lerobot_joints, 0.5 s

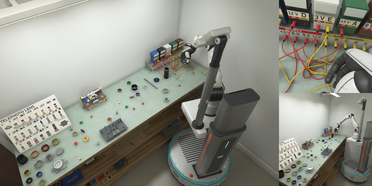R joints 14 36 86 10 59 -42, 675 -43 910, -39 28 -88, 92 10 -37, 11, tips 24 43 154, 25 90 157, 9 62 105, -14 57 94, -30 55 84. Torso joints 515. Base. Camera -741 688 2110, 69 -11 -72, -23 -97 -7
{"j1.pos": 14.1, "j2.pos": 35.9, "j3.pos": 86.1, "j4.pos": 9.8, "j5.pos": 59.0, "j6.pos": -42.2, "grip.pos": 8, "thumb_x.pos": 24.2, "thumb_y.pos": 43.5, "thumb_z.pos": 154.1, "index_x.pos": 24.8, "index_y.pos": 90.2, "index_z.pos": 156.6, "middle_x.pos": 9.3, "middle_y.pos": 61.9, "middle_z.pos": 104.9, "ring_x.pos": -13.8, "ring_y.pos": 56.8, "ring_z.pos": 94.3, "little_x.pos": -30.2, "little_y.pos": 55.2, "little_z.pos": 84.5, "t1.pos": 514.5, "forward.pos": 0.0, "left.pos": 0.0, "turn_left.pos": 0.0}

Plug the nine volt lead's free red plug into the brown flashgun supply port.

{"j1.pos": 26.5, "j2.pos": 34.4, "j3.pos": 96.9, "j4.pos": 33.3, "j5.pos": 56.9, "j6.pos": -93.6, "grip.pos": 8, "thumb_x.pos": 24.3, "thumb_y.pos": 43.6, "thumb_z.pos": 154.1, "index_x.pos": 24.7, "index_y.pos": 89.5, "index_z.pos": 156.5, "middle_x.pos": 9.3, "middle_y.pos": 62.1, "middle_z.pos": 105.2, "ring_x.pos": -13.8, "ring_y.pos": 56.7, "ring_z.pos": 94.2, "little_x.pos": -30.5, "little_y.pos": 55.5, "little_z.pos": 84.1, "t1.pos": 514.5, "forward.pos": 0.0, "left.pos": 0.0, "turn_left.pos": 0.0}
